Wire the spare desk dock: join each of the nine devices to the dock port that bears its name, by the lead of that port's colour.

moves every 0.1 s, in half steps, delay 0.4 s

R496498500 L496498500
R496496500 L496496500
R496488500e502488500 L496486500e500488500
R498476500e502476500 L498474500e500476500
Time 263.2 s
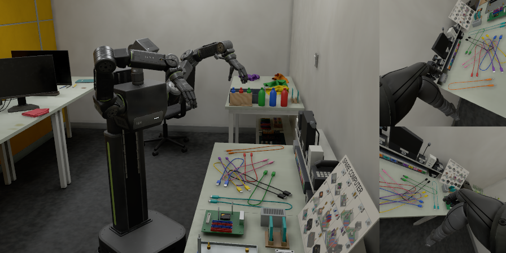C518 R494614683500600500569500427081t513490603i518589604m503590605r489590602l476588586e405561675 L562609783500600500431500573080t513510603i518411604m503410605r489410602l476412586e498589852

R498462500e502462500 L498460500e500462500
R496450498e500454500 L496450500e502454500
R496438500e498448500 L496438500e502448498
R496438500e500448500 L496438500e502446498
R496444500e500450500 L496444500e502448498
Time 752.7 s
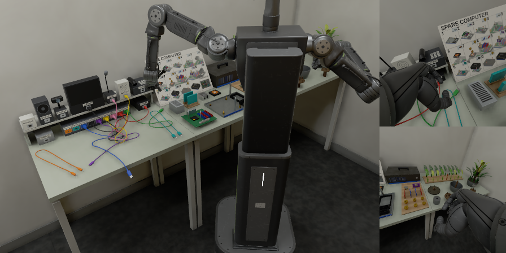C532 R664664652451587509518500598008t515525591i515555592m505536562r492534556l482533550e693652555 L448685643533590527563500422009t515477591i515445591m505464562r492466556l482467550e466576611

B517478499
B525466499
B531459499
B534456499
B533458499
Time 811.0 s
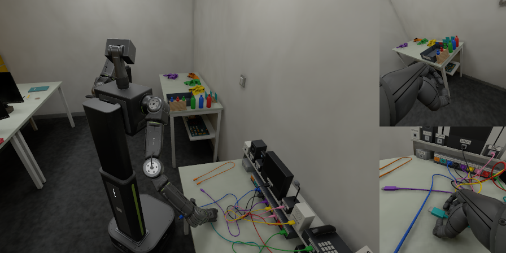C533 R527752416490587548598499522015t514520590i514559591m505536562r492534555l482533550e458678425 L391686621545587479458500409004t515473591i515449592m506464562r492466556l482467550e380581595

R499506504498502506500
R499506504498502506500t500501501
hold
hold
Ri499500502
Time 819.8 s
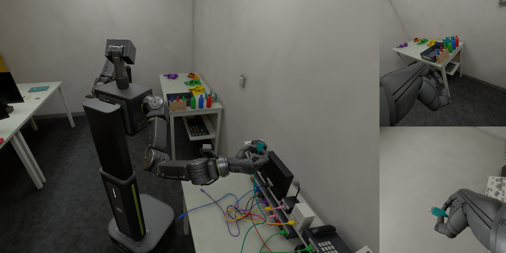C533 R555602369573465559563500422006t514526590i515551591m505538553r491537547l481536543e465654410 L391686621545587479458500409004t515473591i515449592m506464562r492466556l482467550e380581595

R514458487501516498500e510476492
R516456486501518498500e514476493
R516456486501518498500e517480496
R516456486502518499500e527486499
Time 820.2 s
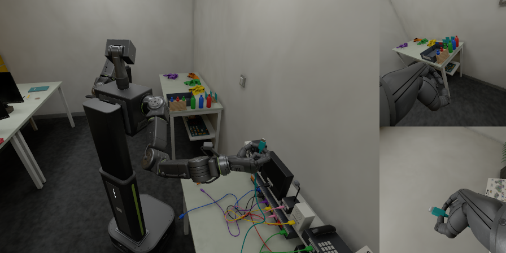C533 R557598367576465556559500419006t514526590i515551591m505538553r491537547l481536543e465651409 L391686621545587479458500409004t515473591i515449592m506464562r492466556l482467550e380581595

R516454486502518499500e535488501
R516454486502518499500e539488502
R519456484501518498500t502512494i502488493e543486503
R517456484501518498500t503515492i503486491e542486505
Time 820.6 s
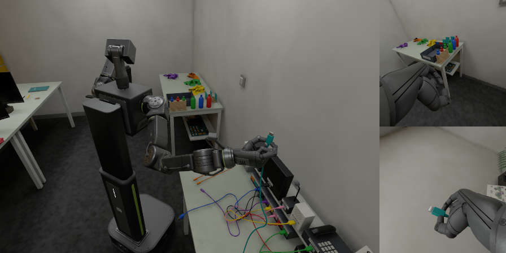C533 R561590364581464546549500413006t515526590i515551591m505538553r491537547l481536543e468648408 L391686621545587479458500409004t515473591i515449592m506464562r492466556l482467550e380581595

R516456486501518498500t503514493i503487492e544484505
R514460487501516498500t502517491i503485490e544486507
R511466490501514498500t502519489i504483488e537488508
R508478494t502522487i505481486
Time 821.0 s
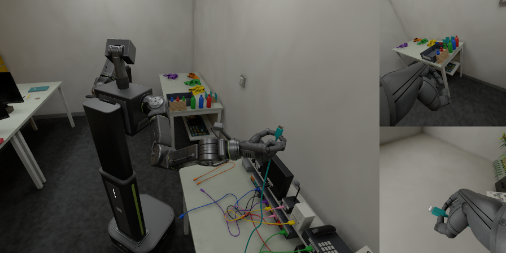C533 R564582361586464537540500408006t516526590i515550591m505538553r491537547l481536543e476645409 L391686621545587479458500409004t515473591i515449592m506464562r492466556l482467550e380581595

Rt502524485i504479484
Rt503526482i506477482
hold
R496498501501500498500
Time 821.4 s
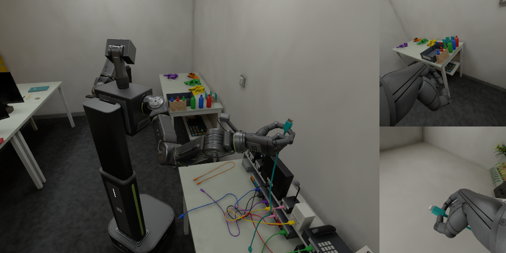C533 R567577359588463531533500406005t516526591i515550591m505538553r491537547l481536543e482643410 L392686621545587479458500409004t515473591i515449592m506464562r492466556l482467550e380581595

hold
hold
hold
hold
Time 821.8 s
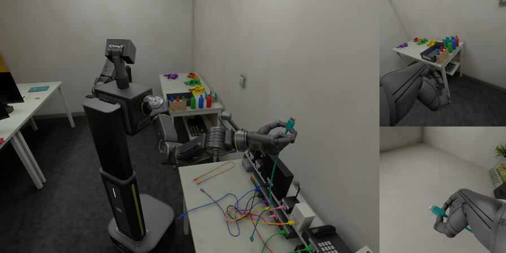C533 R567577359588463530533500405005t516527591i515551591m505538553r491537547l481536543e483642410 L391686621545587479458500409004t515473591i515449592m506464562r492466556l482467550e380581595

hold
R496498501
hold
hold
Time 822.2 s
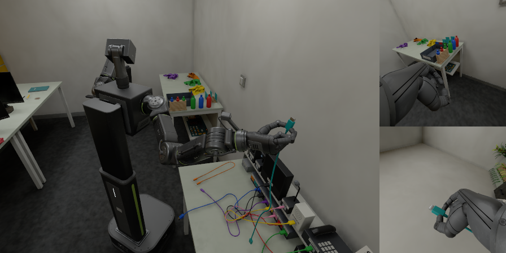C533 R567577359588462530533500405005t516527591i515551591m505538553r491537547l481536543e483643410 L392686621545587479458500409004t515473591i515449592m506464562r492466556l482467550e380581595

hold
hold
hold
hold
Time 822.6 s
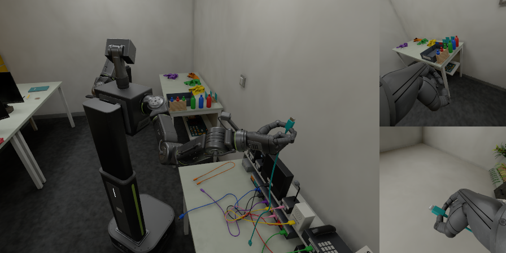C533 R567577359588462530533500405005t516527591i515551591m505538553r491537547l481536543e482643410 L392686621545587479458500409004t515473591i515449592m506464562r492466556l482467550e380581595

hold
hold
hold
hold
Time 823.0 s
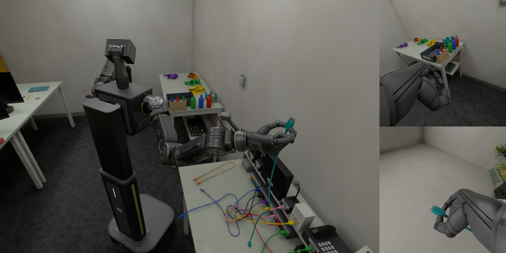C533 R567577359588462530533500405005t516527591i515551591m505538553r491537547l481536543e482643410 L392686621545587479458500409004t515473591i515449592m506464562r492466556l482467550e380581595

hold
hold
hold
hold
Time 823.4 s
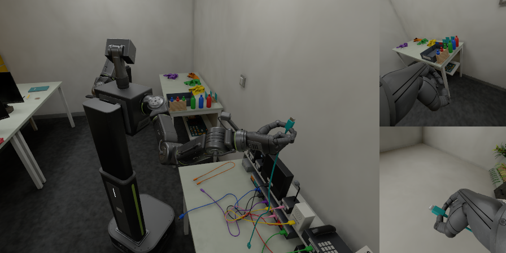C533 R567577359588462530533500405005t516527591i515551591m505538553r491537547l481536543e482643410 L392686621545587479458500409004t515473591i515449592m506464562r492466556l482467550e380581595

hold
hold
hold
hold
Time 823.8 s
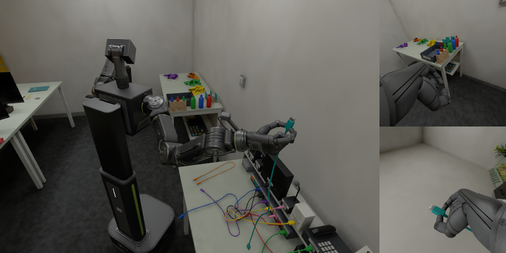C533 R567577359588462530533500405005t516527591i515551591m505538553r491537547l481536543e482643410 L392686621545587479458500409004t515473591i515449592m506464562r492466556l482467550e380581595

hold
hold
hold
Rt502525481i506477481
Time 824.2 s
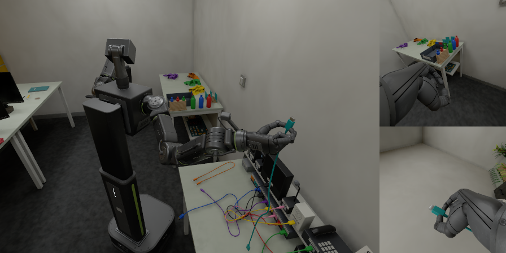C533 R567577359588462530533500405005t516527591i515551591m505538553r491537547l481536543e482643410 L392686621545587479458500409004t515473591i515449592m506464562r492466556l482467550e380581595

hold
hold
hold
hold
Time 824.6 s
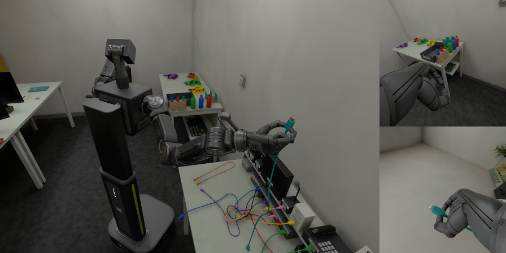C533 R567577359588462530533500405005t516527591i515551591m505538553r491537547l481536543e482643410 L392686621545587479458500409004t515473591i515449592m506464562r492466556l482467550e380581595

hold
hold
hold
hold
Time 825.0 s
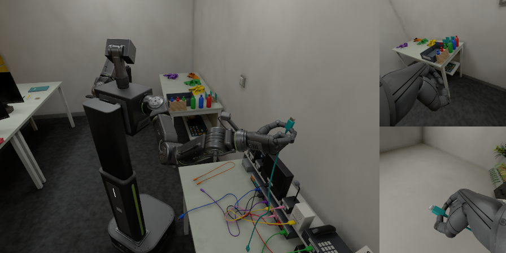C533 R567577359588462530533500405005t516527591i515551591m505538553r491537547l481536543e482643410 L392686621545587479458500409004t515473591i515449592m506464562r492466556l482467550e380581595

hold
hold
hold
hold
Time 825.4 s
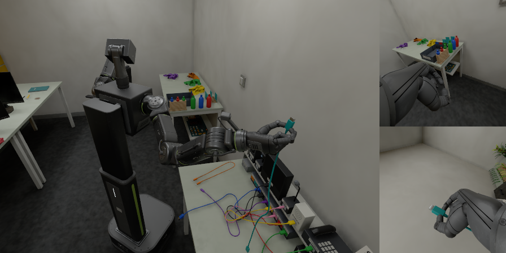C533 R567577359588462530533500405005t516527591i515551591m505538553r491537547l481536543e482643410 L392686621545587479458500409004t515473591i515449592m506464562r492466556l482467550e380581595

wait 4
R489492520500496500500
R481484541500492500500
R474478561500488500500
R470474575500486500500
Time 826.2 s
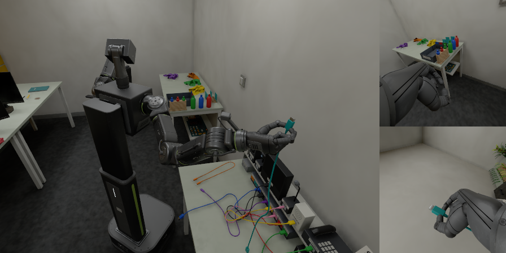C533 R567577359588462530533500405005t516527591i515551591m505538553r491537547l481536543e482643410 L392686621545587479458500409004t515473591i515449592m506464562r492466556l482467550e380581595

R469472581500484500500
R468472585500482500500
R468472585500482500500
R468472585498482499500
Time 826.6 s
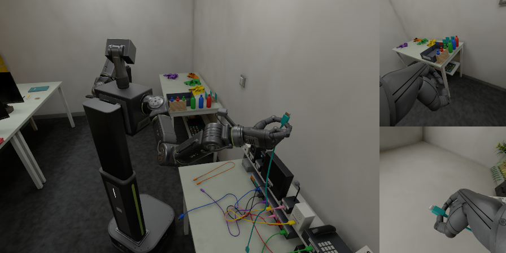C533 R564574366586462534537500407005t516527591i515551591m505538553r491537547l481536543e479645410 L392686621545587479458500409004t515473591i515449592m506464562r492466556l482467550e380581595

R468472585498482499500e507516506
R468472585498482499500e517512506
R470474585500482500500e513510505
R474476586500482500500e507506504
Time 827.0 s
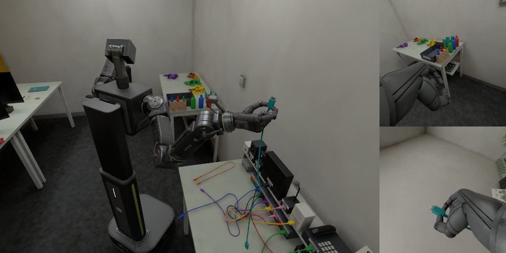C533 R558569383582462543547500412005t516527591i515551591m505538553r491537547l481536543e475648409 L391686621545587479458500409004t515473591i515449592m506464562r492466556l482467550e380581595

R479480588500482500500e524512510
R485484589498484499500e538512514
R494492587498486499500e552516522
R501496585498486499500e563518529
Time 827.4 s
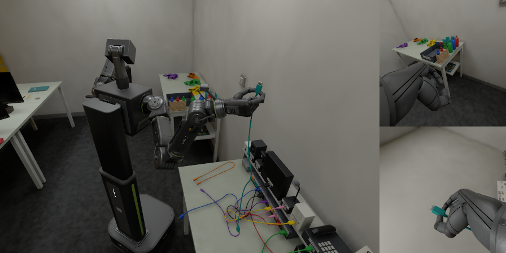C533 R553565397578462551555500416005t516527591i515551591m505538553r491537547l481536543e477650410 L392686621545587479458500409004t515473591i515449592m506464562r492466556l482467550e380581595

R508502583500486500500e562516531
R511504579500488500500e545514524
R515508578500488500500
R517512577500490500500t500523483i505478483
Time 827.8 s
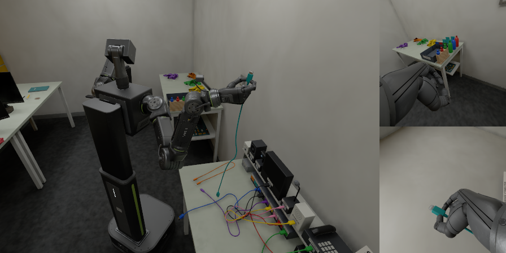C533 R551563415572462559563500423005t516527591i515551591m505538553r491537547l481536543e485652414 L391686621545587479458500409004t515473591i515449592m506464562r492466556l482467550e380581595

R520514575500490500500t500520486i505480486
R522516576500490500500t499518488i504482488
R522516576500490500500t499514491i503485491m500500499r500500499l500500499
R522514576498490499500t499512493i503488493
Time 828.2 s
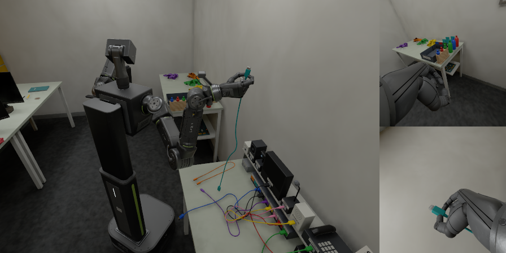C533 R553564428568462563568500427005t516527591i515551591m505538553r491537547l481536543e492655418 L392686622545587479458500409004t515473591i515449592m506464562r492466556l482467550e380581595

R522514576498490499500l501500500
R522514574500490500500m500500501e513500507
R520516573500490500500t504513494i496488493r500500501
R520516573500490500500t505514493i495488493
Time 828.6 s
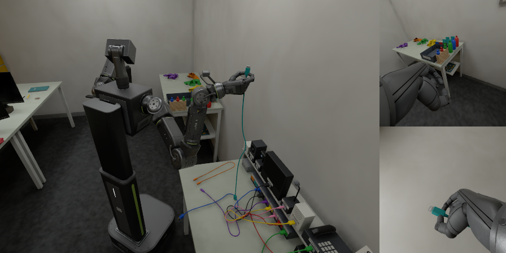C533 R558567444564462567573500431005t513527590i517551592m505538552r491537546l481536542e495657420 L392686622545587479458500409004t515473591i515449592m506464562r492466556l482467550e380581595

R520518573500490500500t505513494i494489494
R521520571500492500500
R518524558498494501500i502486491e509500506
R514526543e499504502
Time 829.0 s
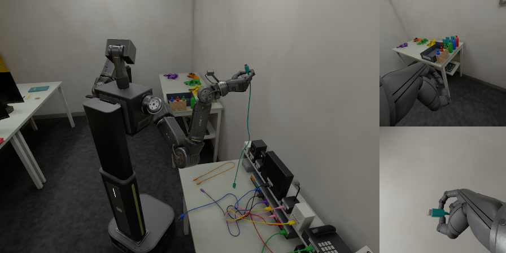C533 R562570456560462570576500435004t511527590i523549591m505538553r491537547l482536542e498657422 L392686622545587479458500409004t515473591i515449592m506464562r492466556l482467550e380581595

R507528529500496500500
R505528520
R506530516500498500500
R506532516
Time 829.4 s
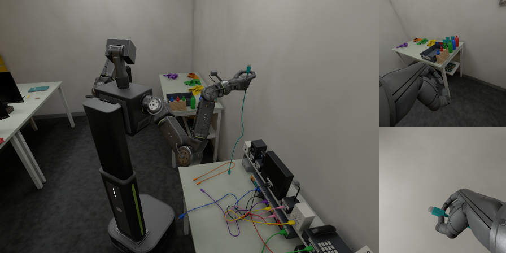C533 R566575469557463573579500439005t513527590i516551592m505538553r491537547l482536543e500657424 L392686622545587479458500409004t515473591i515449592m506464562r492466556l482467550e380581595

R505534514
R503532511
R494534498e474520495
R483534485498500501500
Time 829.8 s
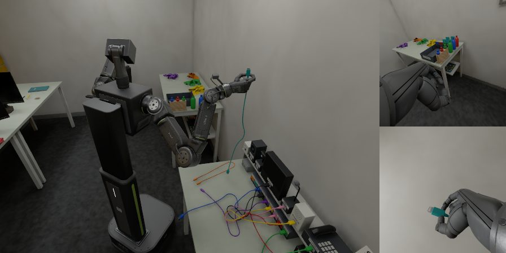C533 R568580473556462574580500440005t513527590i516551592m505538553r491537547l482536543e499661425 L392686622545587479458500409004t515473591i515449592m506464562r492466556l482467550e380581595

R466538462
R452538444497500503500
R443540432497500503500e393526474
R440540429495500503500t502516492i502484490e379516473
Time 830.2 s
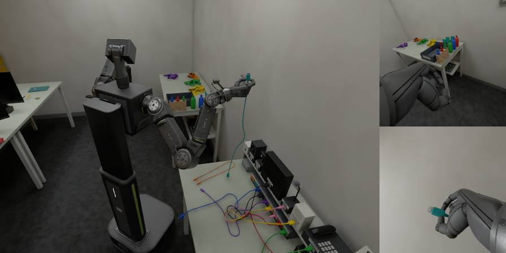C533 R568586474556462574580500440005t513527590i516551592m505538553r491537547l482536543e494665425 L392686622545587479458500409004t515473591i515449592m506464562r492466556l482467550e380581595

R440542429495500503500t503519489i503481487e372508477
R442542429495498503500t503521487i503479485
R444542430495498503500t504523485i504477482e379506498
R444544428495500503500t505525483i505475480e395518516
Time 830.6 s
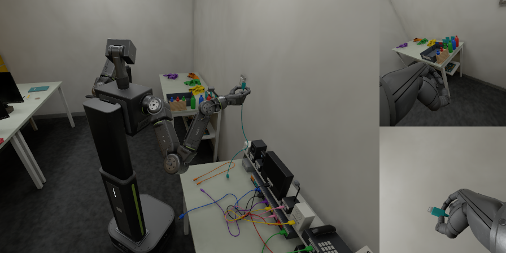C533 R559594463557466575580500440005t513527590i516551592m505538553r491537547l482536543e477670421 L392686621545587479458500409004t515473591i515449592m506464562r492466556l482467550e380581595

R443550425495500503500t505526482i505475479e418540539
R442556421495500505500i505475478e444560556
R442562421493500504500e461564564
R444566421490498506500e464552559
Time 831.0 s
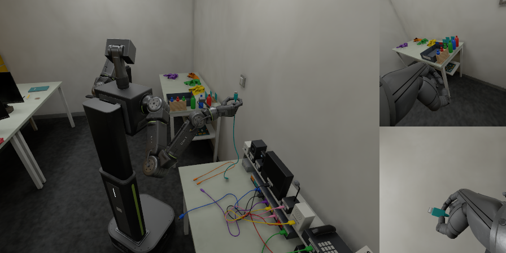C533 R549602450557469576580500440005t512527590i516551593m505538553r491537547l482536543e455671420 L391686622545587479458500409004t515473591i515449592m506464562r492466556l482467550e380581595

R444568421490498506500e465536549
R442568419490498508500
R443568417490500508500
R443568417490500508500
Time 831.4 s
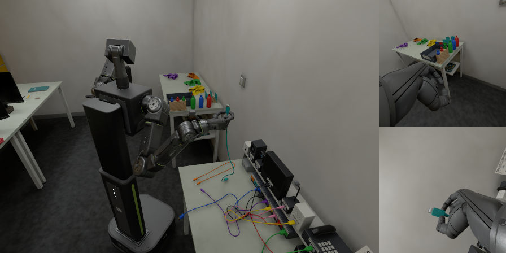C533 R540612437559473576579500439005t512528590i516551593m505538553r491537547l482536543e446681430 L391686622545587479458500409004t515473591i515449592m506464562r492466556l482467550e380581595

R445568418490500506500e501520527
R445568418490498506500e510516519
R447570418492498506500
R448568422492500508500
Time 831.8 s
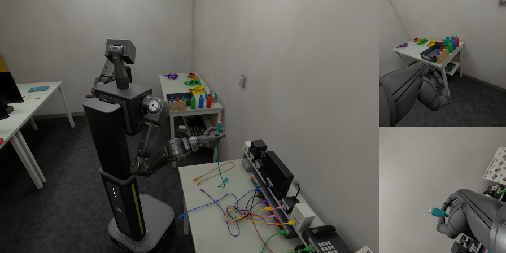C533 R529626421560481578580500439005t512528590i516551593m505538553r491537547l482536543e440685436 L391686622545587479458500409004t515473591i515449592m506464562r492466556l482467550e380581595

R455556435492500506500
R465542450493500504500
R481524470
hold
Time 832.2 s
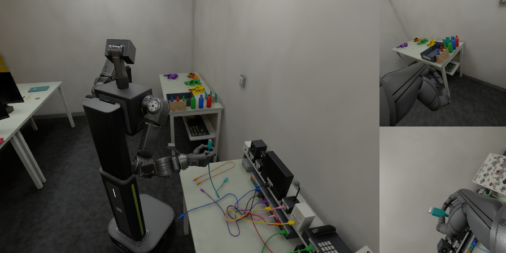C533 R519639406560487579580500440005t512528590i516551593m505538553r491537547l482536543e440686438 L391686622545587479458500409004t515473591i515449592m506464562r492466556l482467550e380581595

R499502498499500502500t504522485i505477481m500500499r500500499
Rt503518489i504480486m500500498l500500499
Rt502514493i503484490
Rt502513493i503485490
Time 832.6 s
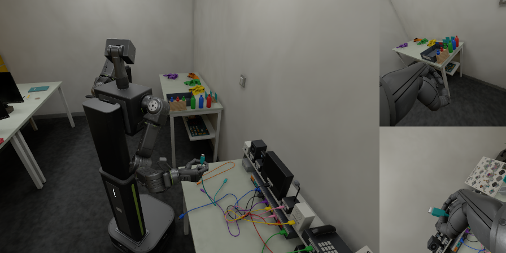C533 R514645400560491580580499440005t512528590i516551593m505538553r491537547l482536543e439685437 L391686621545587479458500409004t515473591i515449592m506464562r492466556l482467550e380581595

Rm500500501
R502500499
R505502497
hold
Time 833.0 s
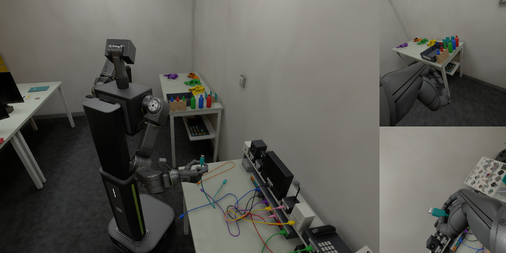C533 R514645400560491580580500440005t511527591i515551593m505538551r492536546l481536542e439685437 L391686622545587479458500409004t515473591i515449592m506464562r492466556l482467550e380581595

hold
hold
hold
hold
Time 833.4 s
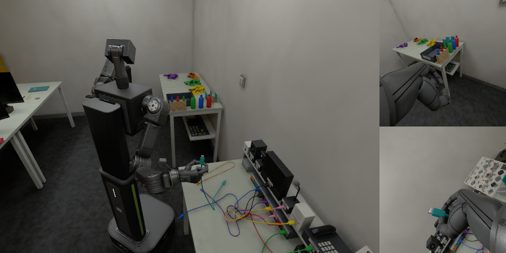C533 R515645400560491580580500440005t511527590i515551592m505538552r492536546l481535542e439685437 L391686621545587479458500409004t515473591i515449592m506464562r492466556l482467550e380581595

hold
hold
hold
hold
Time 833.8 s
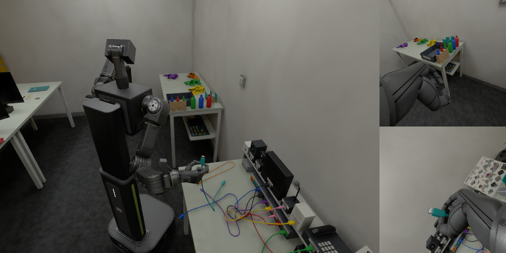C533 R515645399560491580580500440005t511527590i515551592m505538552r492536546l481535542e439685437 L391686621545587479458500409004t515473591i515449592m506464562r492466556l482467550e380581595

hold
hold
hold
R500514500t501513494r500500501l500500501
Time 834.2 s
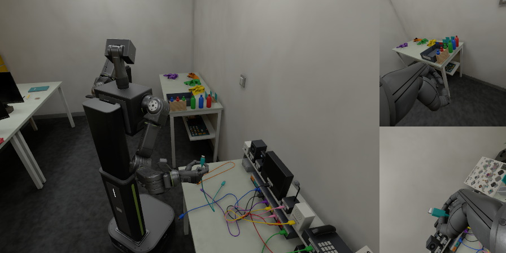C533 R515645399560491580580500440005t511527590i515551592m505538552r492536546l481535542e439685437 L391686621545587479458500409004t515473591i515449592m506464562r492466556l482467550e380581595

R502534501497502503500
R508560502490504508500e511520521
R513580505482504514500e520524526
R519604507474506520500t503515493i503484490e525528531
R523620508471506525500t504517491i504482487e523530537
R528630511468508527500t504520489i504480485e522532541
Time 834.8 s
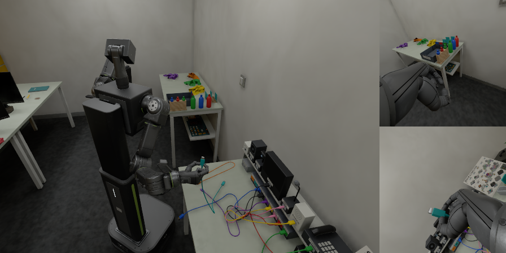C533 R515649400560493579580500439005t510527590i515550592m505538552r492536547l481535543e439687439 L391686621545587479458500409004t515473591i515449592m506464562r492466556l482467550e380581595

R534628519468510529500t505522487i504478483e528534551
R550614540468514529500t506524484i505477480e540540568
R567594561470518527500t506526482i505475478e554544588
R583574577473522526500e558542602
